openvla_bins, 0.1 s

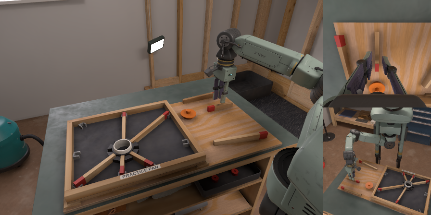R 254 -45 911, 3 84 55, 32 51 -80, 25. Base. Camera 545, -3 -84 -55

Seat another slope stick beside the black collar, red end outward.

128 131 130 128 128 128 53 128 128 128
